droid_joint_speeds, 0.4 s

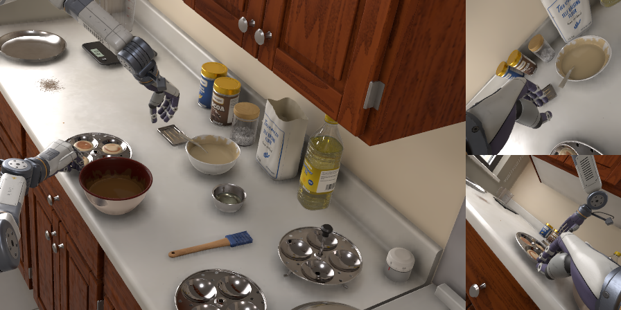R joints 18 -4 -93 79 -61 -35 86, 282 306 28, 37 52 -77, 44 62 64, 0, tips 15 37 125, 20 51 126, 4 51 124, -13 49 122, -28 49 109. L joints 69 70 -96 103 40 -62 81, 515 427 110, -12 3 -99, -86 -50 8, 19, tips 15 -30 125, 21 -64 126, 4 -64 125, -12 -64 121, -28 -66 109. Torso joints 907. Base. Camera 393 -1184 1073, 17 82 -55, 98 -12 12

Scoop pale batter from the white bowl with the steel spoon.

[0.00, 0.00, 0.00, -0.01, -0.01, 0.00, 0.01, 1.00, 0.000, 0.000, 0.000, 0.000, 0.000, 0.000, 0.000, 0.000, 0.000, 0.000, 0.000, 0.000, 0.000, 0.000, 0.000, 0.03, -0.64, 0.12, -0.58, 0.14, -0.68, 0.29, 0.80, 0.000, 0.000, 0.000, 0.000, 0.000, 0.000, 0.000, 0.000, 0.000, 0.000, 0.000, 0.000, 0.000, 0.000, 0.000, 0.002, 0.000, 0.000, 0.000]
